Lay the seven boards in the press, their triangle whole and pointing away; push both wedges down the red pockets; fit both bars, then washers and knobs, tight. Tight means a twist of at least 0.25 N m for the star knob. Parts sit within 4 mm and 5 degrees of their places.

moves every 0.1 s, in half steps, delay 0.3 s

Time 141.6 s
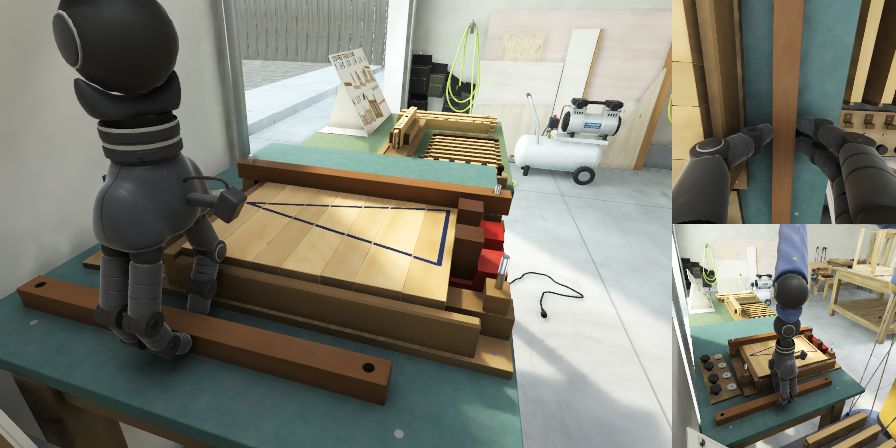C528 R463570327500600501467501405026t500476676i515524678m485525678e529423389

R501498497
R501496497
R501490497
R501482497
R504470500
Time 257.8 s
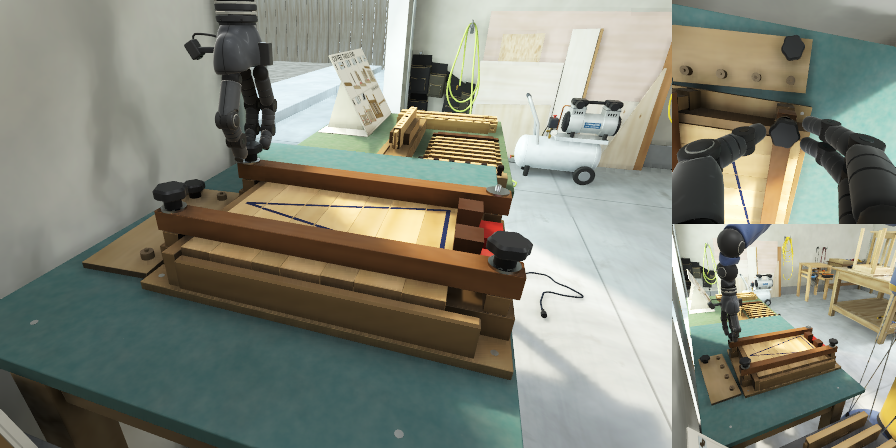C528 R465547409500600500522499598046t500465676i515533678m485533678e560403423

R508496493500496500500t500511500i500488500
R504498495500496500500t500511500i500489500m500490500
Rt500503499i500496498m500499499
R502500495500506500500t500510495i500489495m500495497
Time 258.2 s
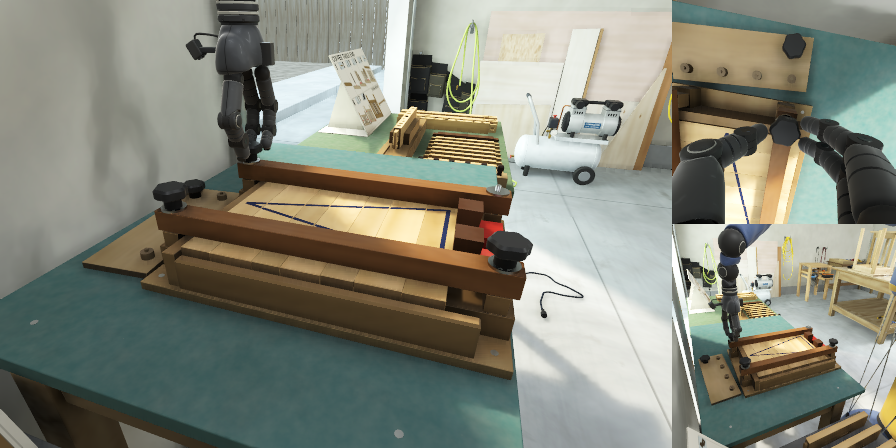C528 R466547409500600500520500598037t500469676i515529678m485529678e560402423

R500500496500540500500t500518492i500483493m500489495
R499498494500574500500t500518492i500482493m500488495
R497496495500590500500t500520493i500480494m500487496
R498496496500592500500
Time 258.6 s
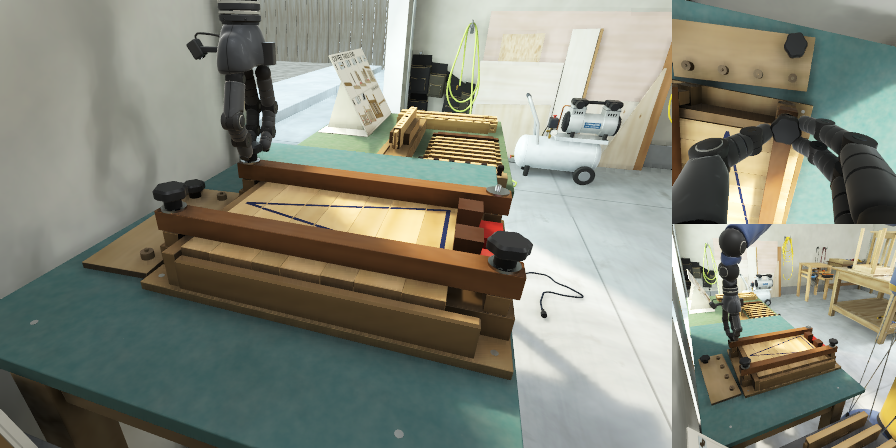C528 R467547408500600500521500598027t500475676i515527678m485522677e561402424

R498496496500592500500
R496496497500592500500t500520492m500489496e503538505
R496496497500592500500
R496496497500586500500
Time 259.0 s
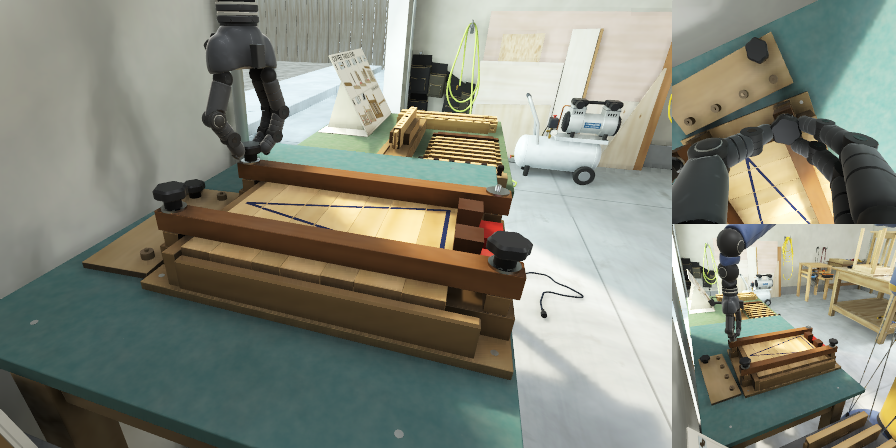C528 R466547408500600500568500573025t500475676i515526678m485520676e563410426

R497496499500560500500
R499496498500532500500
R501496497501512502500t500518493i500482494m500491497
Rt500513495i500485495m500494498
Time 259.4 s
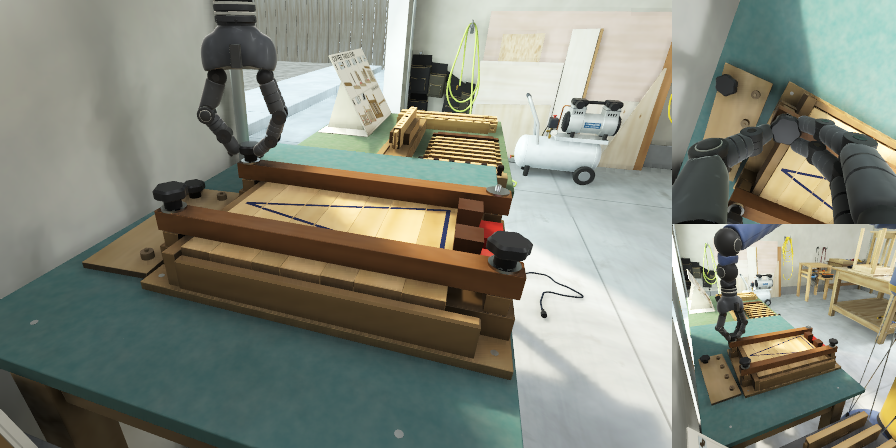C528 R465547408500600500600500503025t500475676i515526678m485520677e564418428

R501496497500500500500
Rt500514495
R501496497500506500500
R499496498500534500500
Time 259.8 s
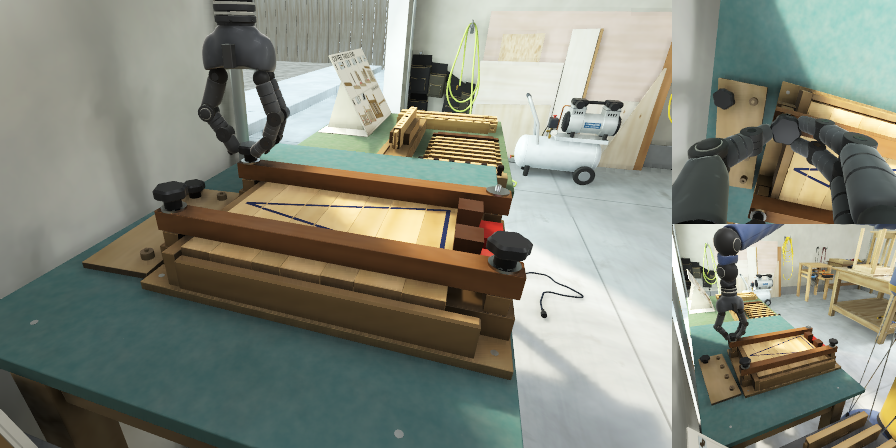C528 R465547408500600500599500489025t500475676i515526678m485520677e565419428

R497496499500566500500e496522497
R498496501501580502500t500515495i500484495m500493498e497514499
R498496501501580502500t500517493i500482494m500491497e492502498
R498496501500582500500t500519492i500481493m500489496
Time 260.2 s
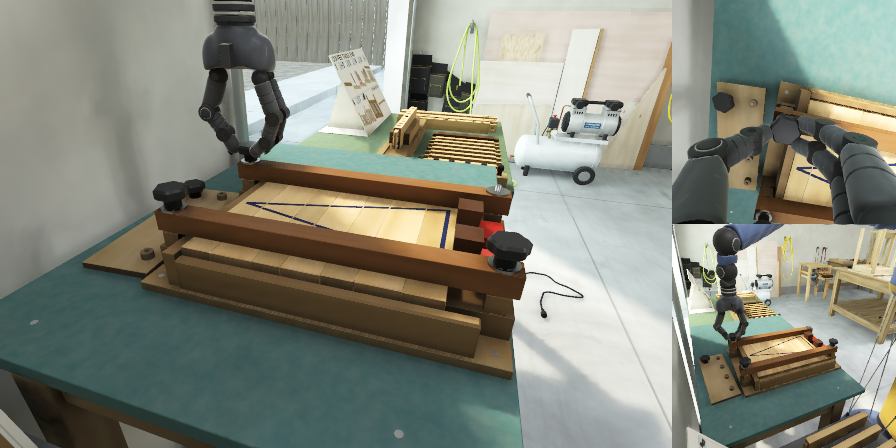C528 R465547408500600500599500483026t500475676i515526678m485520677e565420428

R498496501500578500500t500520492i500480493e494514497
R500496500500552500500e493496495
R501496497500528500500
R501496497502512499500
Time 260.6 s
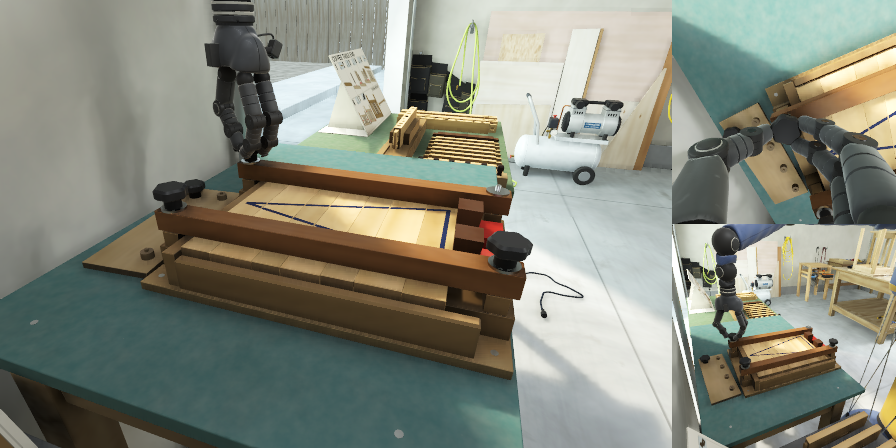C528 R464547409500600500566500425025t500475676i515526678m485520677e565422428

Rt500518493i500482494m500491497e493498492
R501496497501500502500t500514495i500484495m500493498
Rt500517494i500482495m500492498
Rt500514495i500484495m500493498
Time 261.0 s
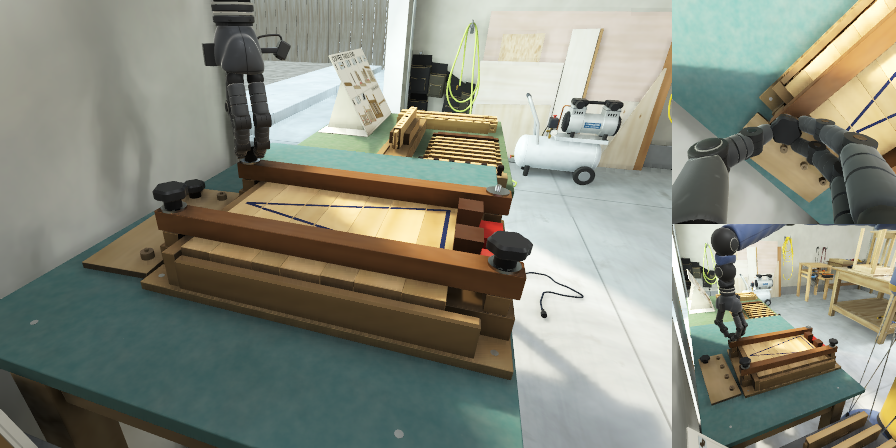C528 R464547409501600500543499410025t500475676i515526678m485520677e565422428

R501496497500506500500i500485495m500494498
R500496500500536500500
R500496500500566500500t500514495e496512497
R502496499502578499500t500515495i500484495m500493498e494502494
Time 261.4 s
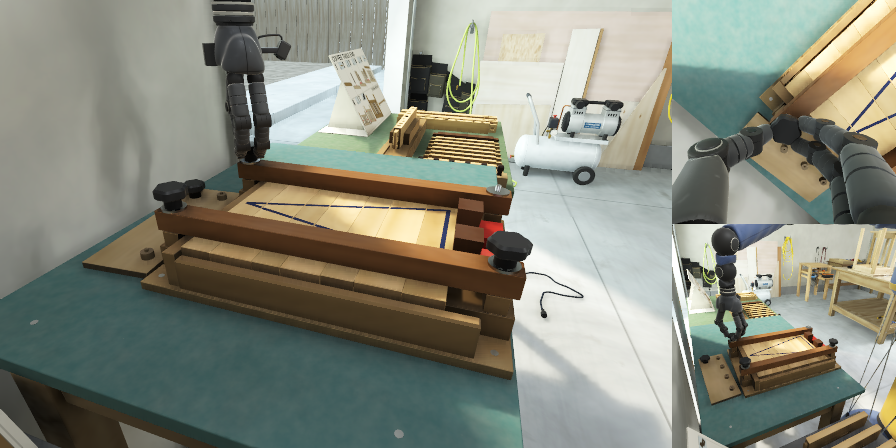C528 R464547409500600500543500410025t500475676i515526678m485520677e565421428

R502496499502580499500t500517494i500482494m500491497
R502496499500580500500t500519492i500480493m500490496e496504497
R503496501501576502500t500520492m500489496e497498499
R502496499501554502500
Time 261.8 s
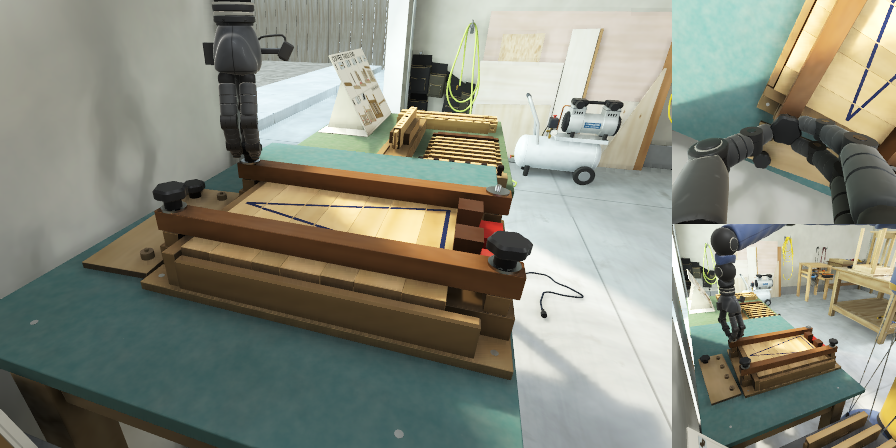C528 R464547410501600500502500400026t500475676i515526678m485520677e565422428

R502496499500528500500
R501496497500512500500t500518493i500481494m500491497
Rt500520492i500479493m500489497
hold
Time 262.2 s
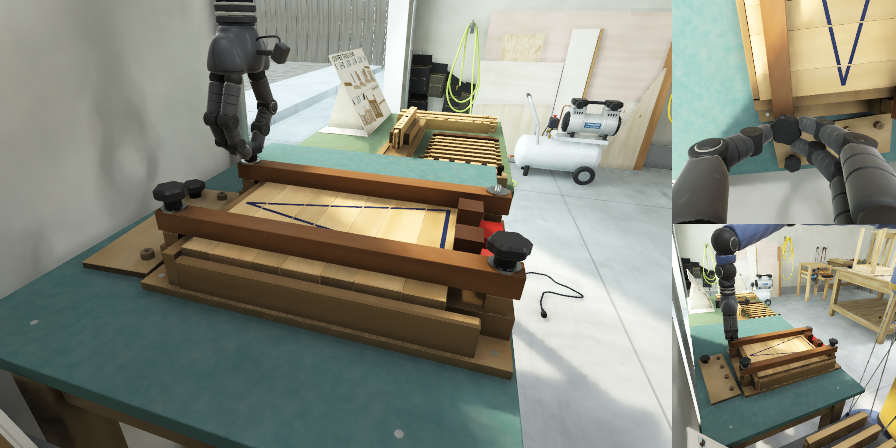C528 R465547410500600500451500413025t500475676i515526678m485520677e566423429

hold
R501496497500536500500i500480493e490490494
R504496498500570500500e494494497
R504496498500580500500
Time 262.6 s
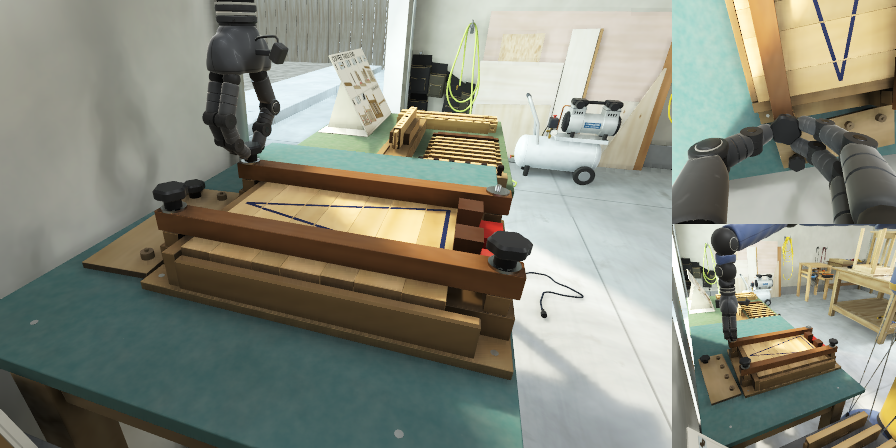C528 R465547410500600500446500416025t500475676i515526678m485520677e566423429

R505496497500582500500t500518493i500481494m500491497e497504499
R505496497500584500500t500520492i500480493m500490496
R505496497500578500500e498516501
R503496496500554500500
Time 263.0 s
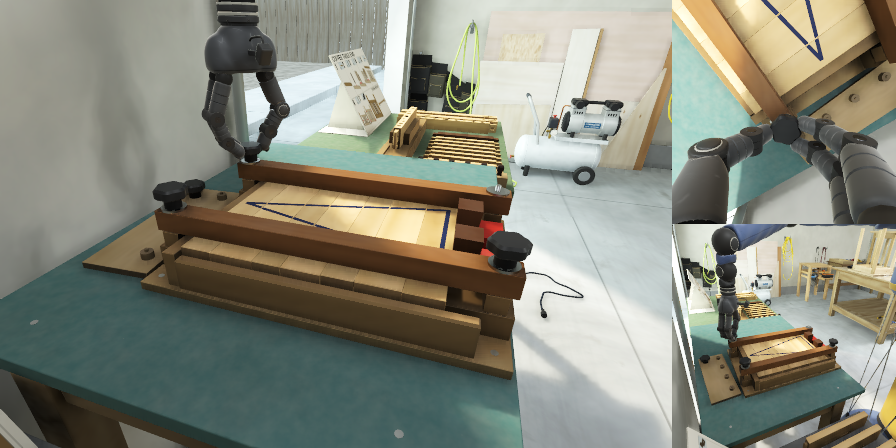C528 R465547410500600499417500444025t500475676i515526678m485520677e567423430

R503496496500530500500e494502497
R501496497500514500500
hold
hold
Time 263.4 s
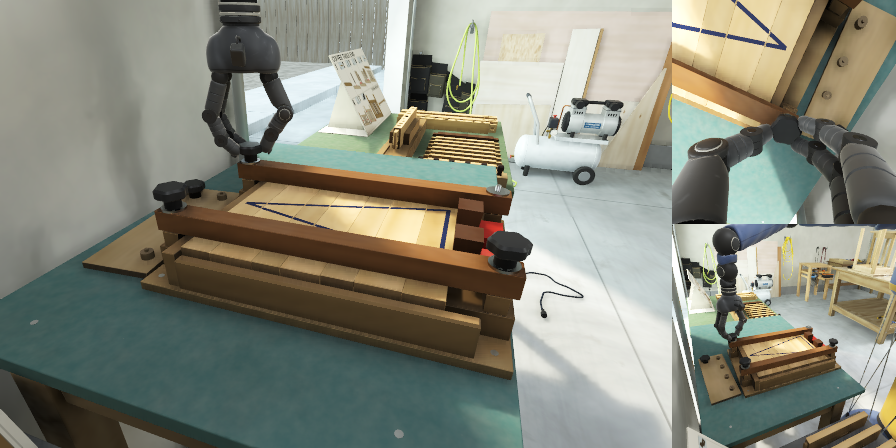C528 R466547410500600500400500497025t500475676i515526678m485520677e568424430

Rt500510496i500490497m500495498
R501496497500502500500t500499500i500499500m500499500
Rt500499500i500501500m500501500
R503494496t500498500i500503500m500503500
R503488496t500497500i500504500m500504500
R501480497500500500500t500493500i500506500m500510500
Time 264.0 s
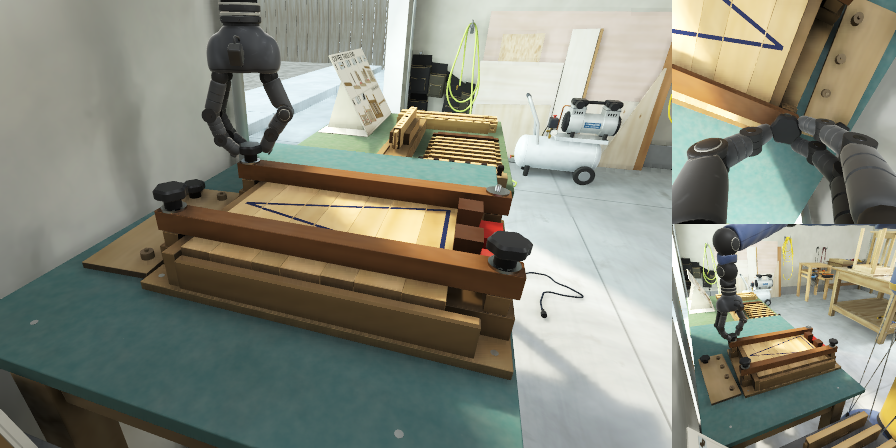C528 R466547410500600499400500499027t500474676i515526678m485520677e567423430

R498472496500494500500t500493500m500510500
R496468497500488500500t500496501i500502500m500507501
R492468498502476499500e478450485
R487474500502462499500e469442476
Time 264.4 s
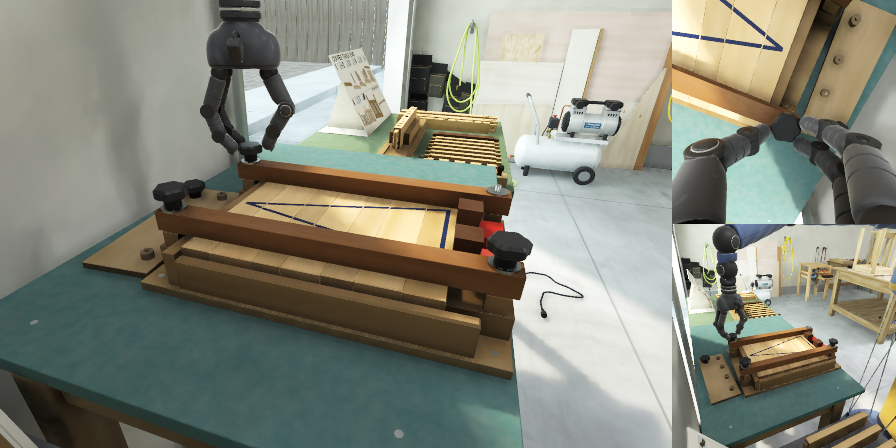C528 R466545410500600499400500499036t500470676i515531678m485525677e568422431

R479480502500444500500m500501500
R477496503500430500500
R475506504500420500500e467500472
R471508505500414500500
